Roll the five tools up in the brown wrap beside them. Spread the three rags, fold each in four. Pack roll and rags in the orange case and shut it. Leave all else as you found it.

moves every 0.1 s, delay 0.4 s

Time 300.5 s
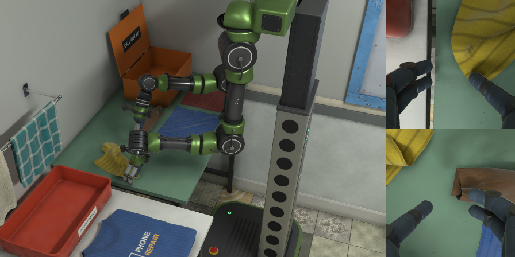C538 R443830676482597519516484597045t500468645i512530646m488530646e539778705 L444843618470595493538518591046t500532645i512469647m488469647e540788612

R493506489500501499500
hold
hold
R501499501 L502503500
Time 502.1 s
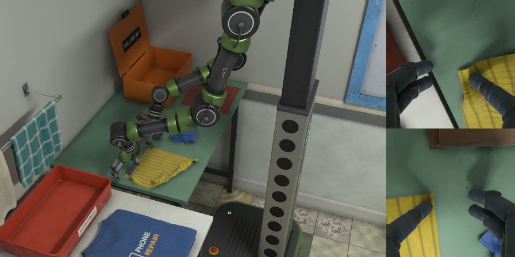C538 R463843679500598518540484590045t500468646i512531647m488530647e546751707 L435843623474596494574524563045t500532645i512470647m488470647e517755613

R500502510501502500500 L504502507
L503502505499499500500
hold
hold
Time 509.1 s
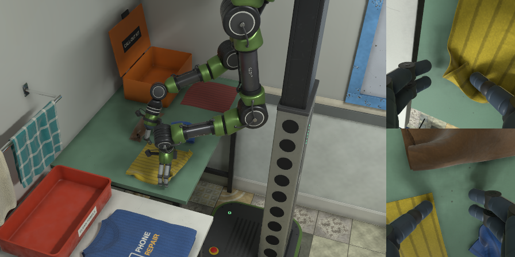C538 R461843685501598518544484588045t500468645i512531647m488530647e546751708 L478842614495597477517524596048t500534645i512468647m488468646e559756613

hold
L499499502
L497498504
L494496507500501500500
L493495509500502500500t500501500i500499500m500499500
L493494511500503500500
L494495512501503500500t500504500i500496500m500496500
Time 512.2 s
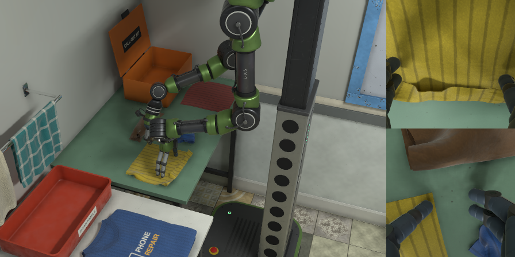C538 R461843685501598517544484588045t500468645i512531647m488530647e546751708 L480842638499600499542501591125t500572646i512430646m488429647e553757611

hold
hold
L504500499
L507500498500500499500
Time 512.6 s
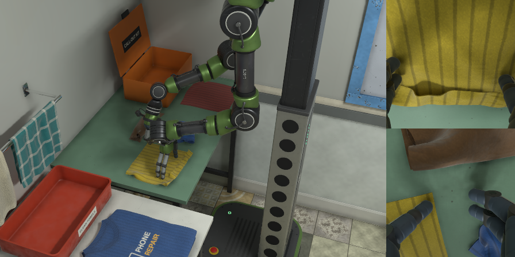C538 R461843685501598517544484588045t500468645i512531647m488530647e546751708 L480844638499600499542501591125t500572646i512430646m488429647e552757611

L511499497
L513499496500500499500
L515499495500500499500
L516500495499500498500
L516500495
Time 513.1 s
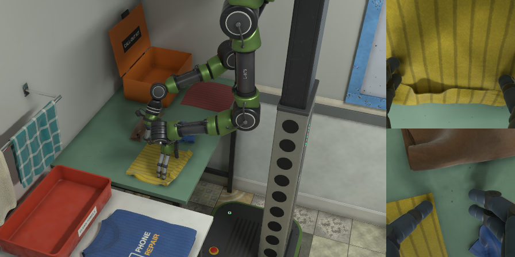C538 R461843685501598517544484588045t500468645i512531647m488530647e546751708 L482844638500600499542501591125t500572646i512430646m488429647e554757611

L515500495
L516499495499500499500
L516499495499500498500
L516499495
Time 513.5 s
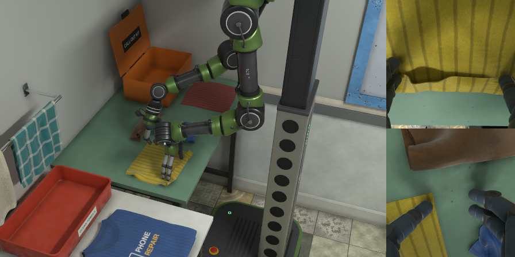C538 R461843685501598518545484588045t500468645i512531647m488530647e546751708 L487844636502600499542500591125t500572646i512430646m488429647e558756610

L516500495500500498500
L516500495499500498500
L516500495499500498500
L516500495499500498500
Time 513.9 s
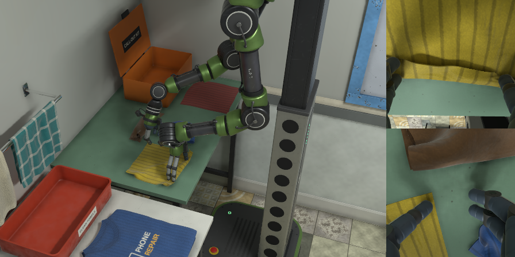C538 R461843685501598517544484588045t500468645i512531647m488530647e546751708 L492844634504600498542500591125t500572646i512430646m488429647e562755610

L515499495
L512499496499500499500
L510500496
L507500498500500499500
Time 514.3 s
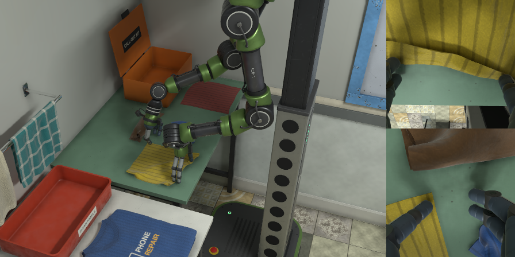C538 R461843685501598517544484588045t500468645i512531647m488530647e546751708 L497844632506600497542500591125t500572646i512430646m488429647e565755610

L504500499500500499500
hold
hold
hold
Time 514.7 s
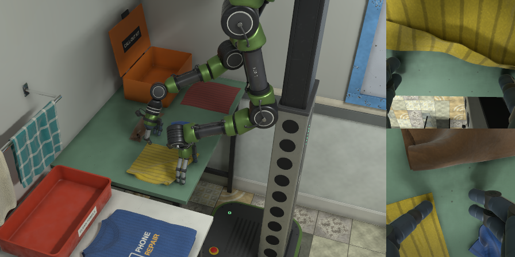C538 R461843685501598518544484588045t500468645i512531647m488530647e546751708 L501844631507600496542500591125t500572646i512430646m488429647e568754610

L500495500t500499501i500502501
L500489501t500492502i500507502m500505501
L500483501499500501500t500496499i500505500m500504499
L499480503498500501500t500494499i500508500m500507500
Rt500498501 L498481505495501502500i500499500m500501500
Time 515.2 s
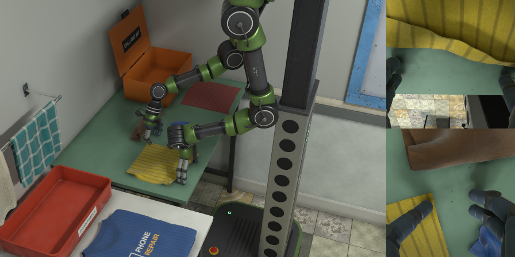C538 R461843685501598518544484588045t500468645i512531647m488530647e546751708 L502844630508600496542500591125t500572646i512430646m488429647e569754610

L496484509493501504500t500494501i500505501m500505501
L493489512490501505500t500498499i500502499m500502499
L491493515488501506500t500491499i500509499m500510499
L490495517486501507500t500490499i500509499m500510499
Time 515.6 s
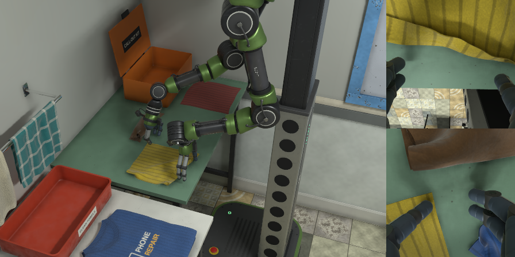C538 R461843685501598517544484588045t500468645i512531647m488530647e546751708 L501839631507600495542501591113t500566646i512437647m488435647e570753610

L490496518486501508500t500488500i500511500m500511500
L491498518486501508500t500487500i500512500m500512500
L491499517487501507500t500487500i500512500m500512500
L492503515488501506500t500489500i500512500m500512500
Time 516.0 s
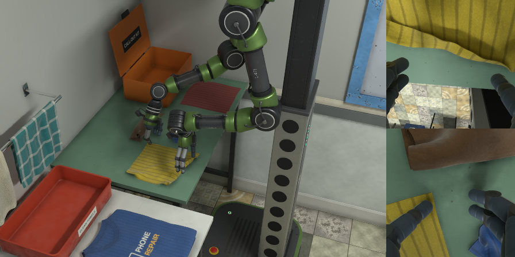C538 R461843685501598518545484588045t500468646i512531647m488530647e546751708 L499835634502599484543514589102t500560646i512441647m488440647e570753604

Rt500498500 L494507512491501505500t500495500i500505500m500505500
L496509508494501504500t500496500i500505500m500505500
L498510504t500498500i500502500m500502500
L500509502t500491499i500507499m500507499
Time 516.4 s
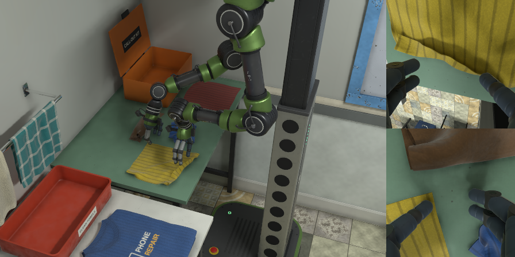C538 R461843685501598517544484588045t500468646i512531647m488530647e546751708 L495834640492594467542533584072t500544645i512455647m488455647e563754599

L500507501499500500500t500498500i500502500m500502500
L501506500t500501500m500502500
L501505500
L501505500
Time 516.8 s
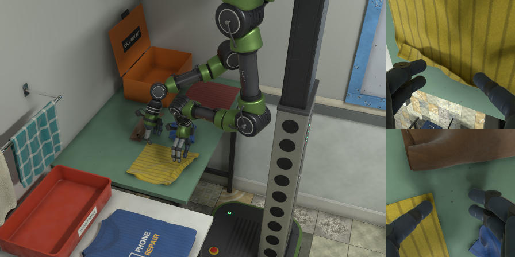C538 R461843685501598517544484588045t500468645i512531647m488530647e546751708 L493837643487590459541543581058t500537645i512462647m488461647e557755600

L501504500
L502503498
L503501495
L505500491
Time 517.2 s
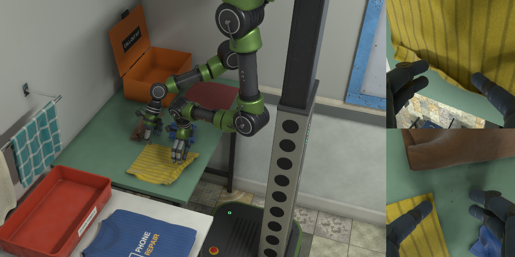C538 R461843685501598518544484588045t500468645i512531647m488530647e546751708 L493839643487590458541543580054t500536645i512465647m488464646e556756600

L506499488
Rt500499501 L506500486
L505500485
L503500484
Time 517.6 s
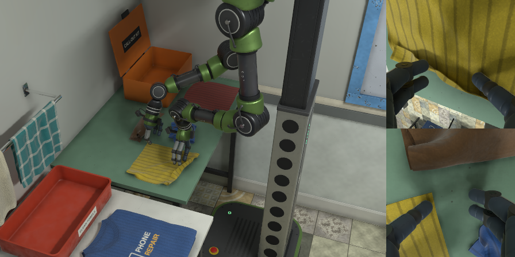C538 R461843685501598517544484588045t500468645i512531647m488530647e546751708 L493841642487590458541543580054t500536645i512465647m488465646e557756600

L502499484
L500499485
Rt500498501 L500500485
L499500484
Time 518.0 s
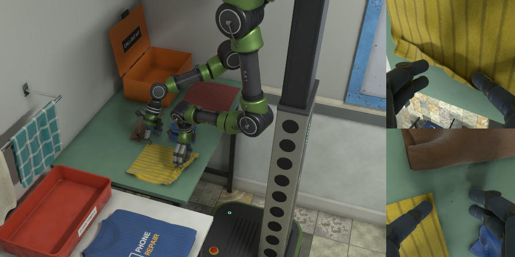C538 R461843685501598517544484588045t500468646i512531647m488530647e546751708 L495841637487590458541543580054t500536645i512465647m488465646e561755598

L499500484
L498499484
L498499485
L497499485
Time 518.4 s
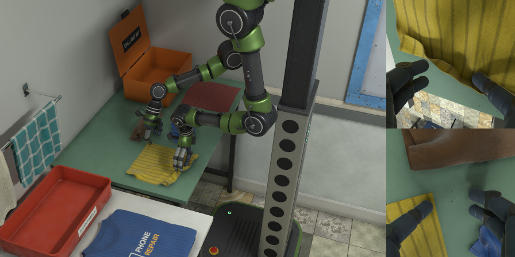C538 R461843685501598517544484588045t500469646i512531647m488530647e546751708 L495841632487590458541543580054t500536645i512465647m488465646e564754599

Rt500498500 L497500485
L497500484
L497500484
L497500484
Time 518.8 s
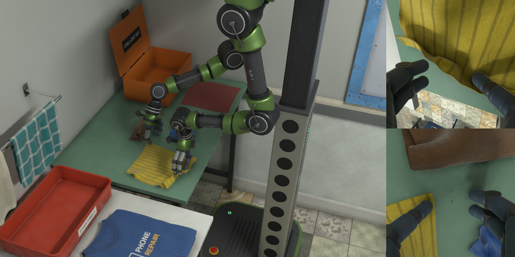C538 R461843685501598517544484588045t500468646i512531647m488530647e546751708 L494840626487590458541543580055t500537645i512465647m488465646e567753601

L497500484
L497500484
L498500484
L499500488t500496500
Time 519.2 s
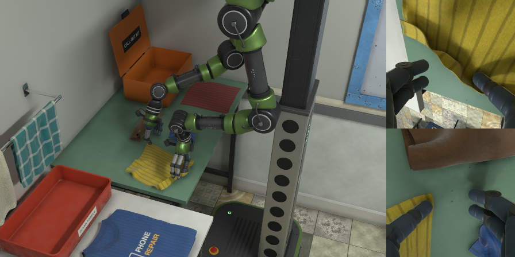C538 R461843685501598517544484588045t500468645i512531647m488530647e546751708 L492840621487590458541543581056t500538645i512465647m488465646e568753603

Rt500500501
Rt500501500 Lt500494500
Rt500502500 Lt500493500
Lt500492500
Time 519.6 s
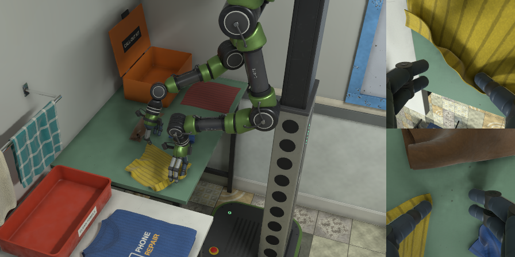C538 R461843685501599517544484588047t500467645i512531647m488530647e546751708 L490840616487590459540543581058t500540645i512465647m488465646e569753606

Rt500503500 Lt500492500
Lt500492500
Rt500503501 Lt500492499
Rt500504501 L504501501
L505501504
Rt500504500 L507501508t500493499
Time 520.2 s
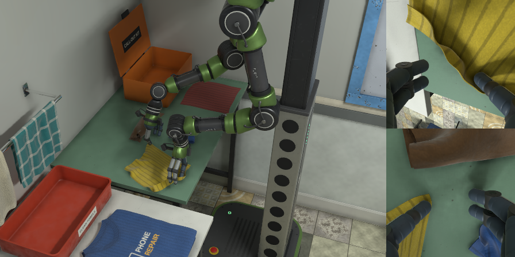C538 R461843685501599517544484588047t500466645i512531647m488530647e546751708 L490840615487590459540543581056t500538646i512465647m488465646e569753607

L508500512
L508500515
Rt500504499 L508500516
L508501517t500497500
L508501517t500499500
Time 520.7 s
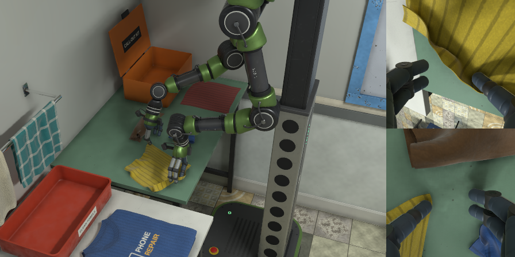C538 R461843684501599517544485588046t500467646i512531647m488530647e546751708 L490840616487590459540543581054t500536645i512465647m488465646e569753606

Rt500503500 L507500518
L507500518t500501500
L507499518
Rt500500501 L507499518t500502500
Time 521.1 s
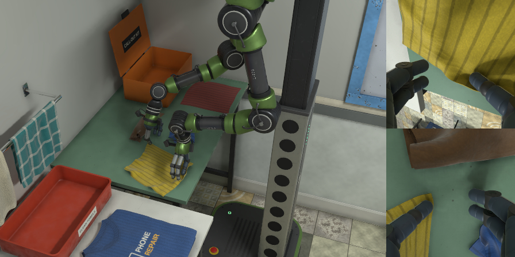C538 R461843685501599517544484588044t500469645i512531647m488530647e546751708 L492841622487590458541543581051t500532645i512465647m488465646e568753602

Rt500499501 L507499518t500502500
Rt500498501 L506500518t500503500
Rt500497500 L505500515
L504500512
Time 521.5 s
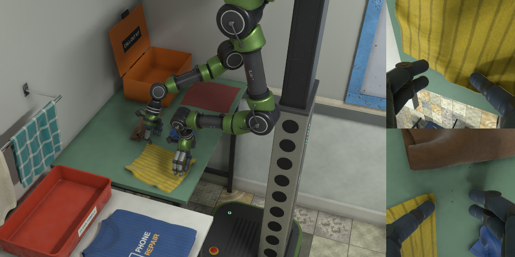C538 R461843685501598518544484588042t500472645i512531647m488530647e546751708 L495841628487590458541544580052t500533645i512465647m488465646e566754599

Rt500496500 L502498508
Rt500496501 L500496505
Rt500496501 L498494502
Rt500495501 L497493500
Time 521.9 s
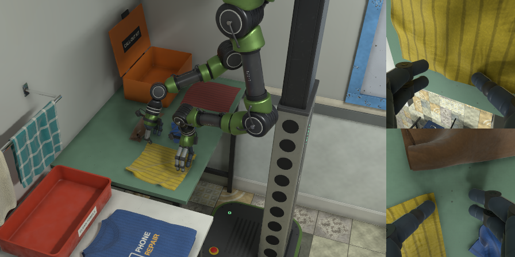C538 R461843685501598518544484588042t500471645i512531647m488530647e546751708 L497841634487590458541544580054t500536645i512465647m488465646e564754597

hold
Rt500495501 L499497499
Rt500495501
Rt500494501
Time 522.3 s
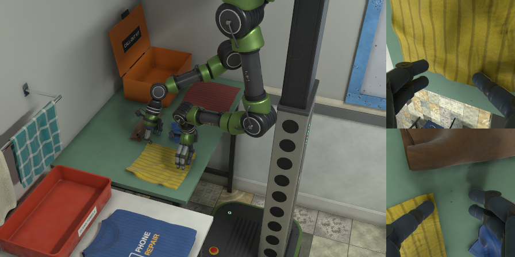C538 R461843685501598518545484588043t500471645i512531647m488530647e546751708 L497840636487590458541543580055t500536645i512465647m488465646e563754597

Rt500494502
hold
hold
R503497501t500494501 L497497497502500499500
R503492500500499499500 L493495493505500498500
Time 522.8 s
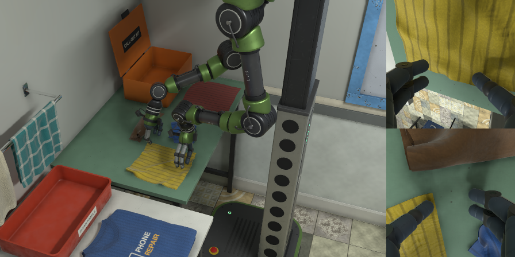C538 R461843685501598518545484588044t500469645i512531647m488530647e546751708 L496838636487590458541543580055t500536645i512465647m488465646e563754597

R503485500499497500500 L487492488508501497500
R503479499498495500500t500499499i500501500m500502499 L484491484510503497500t500501500m500499500
R506480499496491501500t500502499 L481491482511505497500
R508483498494488501500t500502499i500503500m500503500 L480493481511508497500t500501500i500499500
R509488498493485501500 L479495481510510498500m500499500
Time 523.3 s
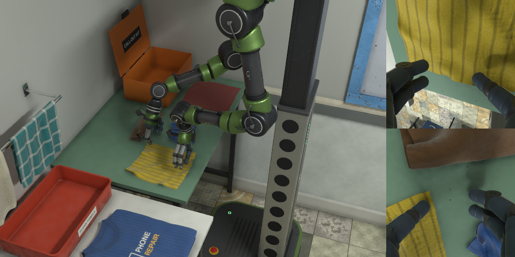C538 R462842685501598518544484588049t500464647i512531647m488530647e547751709 L494838634489591461542540582055t500536645i512465647m488465646e564754598

R510490497492483501500t500499500i500503500m500502500 L479496481509512499500t500502500i500498500m500498500
R510492497492482501500 L478497481508514500500
R510492496492482501500t500498500i500502500m500502500 L479498481508515500500i500498500
R511494496493482500500 L480498483507515500500
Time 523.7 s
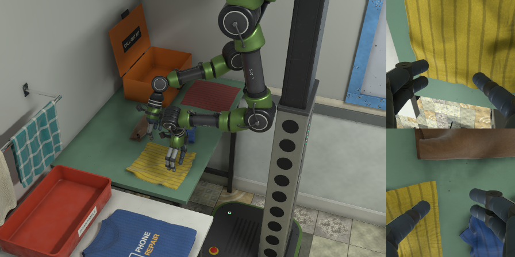C538 R463835684498599512534489594050t500465646i512532646m488533647e551753710 L487835628491596475549526583056t500537645i512464647m488464646e565755605

R511495495495482500500i500502500m500502500 L482499486506515499500
R510497495497481500500t500499500 L485499489504516500500
R510499494499481499500 L487500492503517500500
R509500494500480499500m500501500 L489501495502517500500
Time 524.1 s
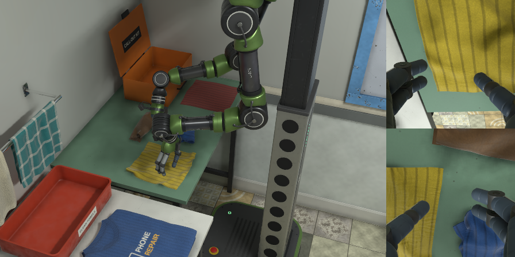C538 R466833683495600502513499599054t500464646i512535646m488534647e554754712 L479834622488599487563517576059t500539645i512463647m488463646e560756611

R510501493501480499500t500499500i500501500m500501500 L490501497501517500500
R510501493501480499500 L490501498500517501500
R510501493502480499500t500499500i500501500m500501500 L491500498500518501500
R509500493502480499500t500499500 L491500498500518501500
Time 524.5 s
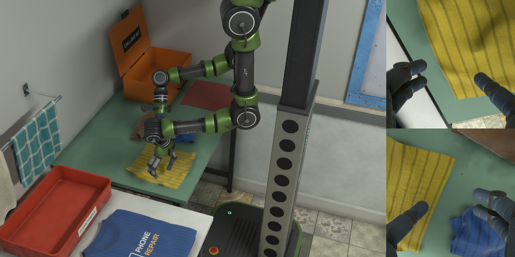C538 R470832681496600498486502599056t500463645i512536646m488536647e552754712 L473834618487599496578513561059t500539645i512462647m488462646e551757613

R510501493502480499500t500499500i500501500m500501500 L492500498501518501500
R509501493501481499500 L492501498501518501500
R509501494502481500500 L492501498501518500500
R509502493502480500500 L492501499500517500500
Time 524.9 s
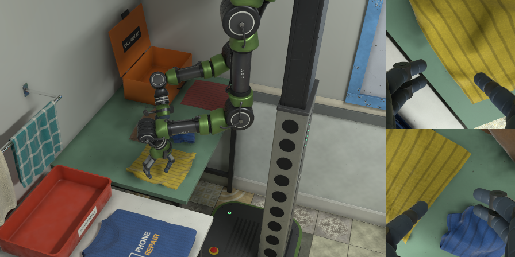C538 R473832678497600498465500594057t500462645i512536646m488537647e550753711 L470835617486599499588513545059t500539645i512462647m488462646e547758613

R509503493501480500500 L493502500499517500500
R508503492501480499500 L494502501499517500500
R507504491501480499500 L496503502498518499500
R506505491500480500500 L497503503498518498500
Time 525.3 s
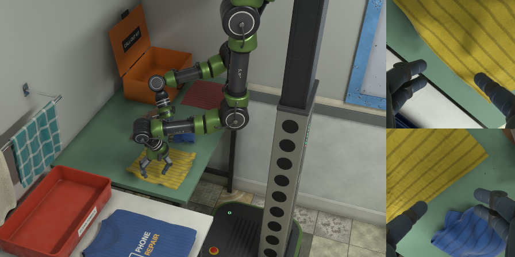C538 R476833676498600500444499583058t500462645i512537646m488537646e548752709 L466835617485599504596513524059t500539645i512462647m488462646e542758613

R507506491500480500500 L498503504497517498500
R506506491500481500500 L499504504497517498500
R506507491500481500500 L498504505497517498500
R505510491500482500500 L499507505497516497500
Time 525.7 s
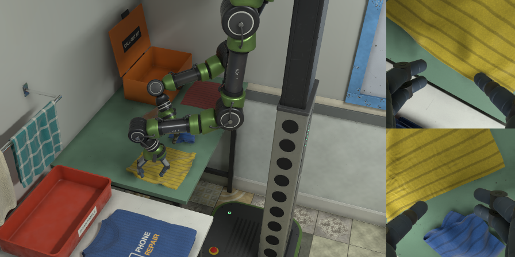C538 R478834673498600501425498566058t500462645i512537646m488537646e545751706 L464836617487599505599513503059t500539645i512462647m488462646e538758613

R505512492500484500500 L499509504497515496500
R504512494501488500500 L500510503497512496500
R503511496501492500500 L500508503497508496500
R502507497500496500500 L501505502498504498500
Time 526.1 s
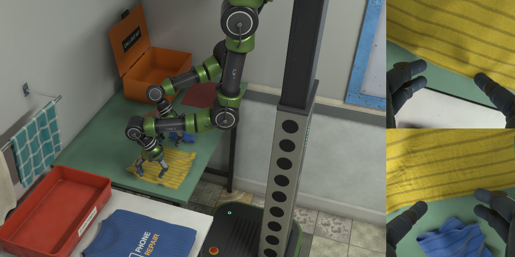C538 R480837669498600500411498546058t500462645i512537646m488537646e542749703 L463838618491599504598510482059t500539645i512462647m488462646e535758613

hold
R502500500 L502500501500501500500
hold
hold
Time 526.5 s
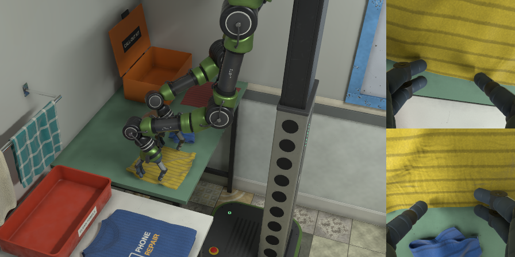C538 R481841667498600501406498533058t500462645i512537646m488537646e538746700 L463842619496600502595504468059t500539645i512462647m488462646e530757614

hold
hold
R501501501 L501501501
R501503501500501500500 L501503502
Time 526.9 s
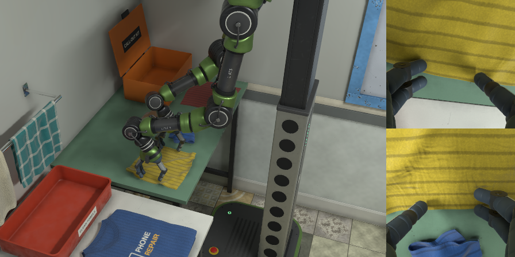C538 R481842667498600501406498533058t500462645i512537646m488537646e537746700 L463842620497600502594504467059t500539645i512462647m488462646e529757614

R501505500 L501505503500501499500
R501505500500501500500 L501505503
R502505500500501500500 L501505503499501499500
R502505500 L502505502
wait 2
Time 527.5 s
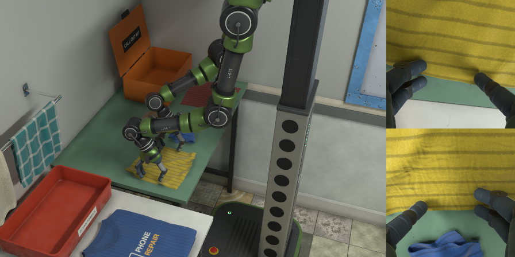C538 R481843667498600501406498533058t500462645i512537646m488537646e536745699 L463843620497600501594503467059t500539645i512462647m488462646e529757614

Rt500499500
hold
Lt500501501
Rt500503500i500497500m500497500 Lt500497501i500504500m500504501
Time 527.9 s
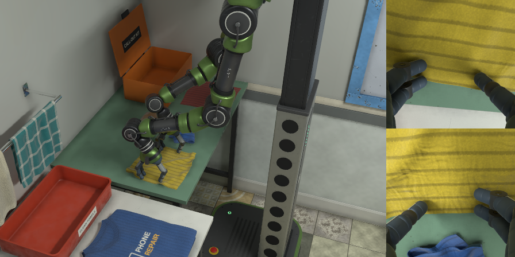C538 R481845667499600501406499534058t500462645i512537646m488537646e535744699 L463845621498600501594502466059t500539645i512462647m488462646e527757615

Rt500508499i500494499m500494499 Lt500492499i500506499m500506499
Rt500517497i500488498m500487498 Lt500483497i500513498m500512498
R501501501t500522495i500483497m500483497 Lt500477494i500517497m500517497
Rt500515497i500488498m500488498 Lt500485496i500513498m500513498
Rt500506500i500493500m500493500 Lt500494500i500507500m500507500
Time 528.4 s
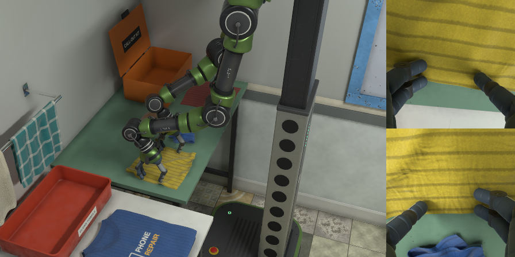C538 R481845667499600501406499534056t500462645i512536646m488536646e534744699 L463845621498600500594502466057t500538646i512463647m488464647e527757615

Rt500482505i500513503m500513503 Lt500500502m500503501
Rt500485504i500510503m500510503 Lt500502502i500500501m500500501
Rm500509502 Lt500507502i500496501m500496501
Rt500494501 Lt500512503i500491502m500491502
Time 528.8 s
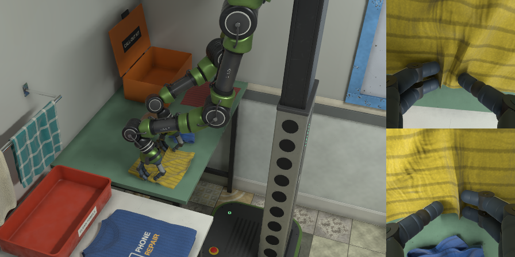C538 R481845667499600501406498534019t500483641i512520644m488520644e534744699 L463845621498600501594502466020t500517641i512480644m488480644e527757615

Rt500495501 Lt500512502i500491501m500490501
Rt500495501 Lt500511502m500493501
Rm500501500 Lt500509501
Rt500496501 Lt500508501
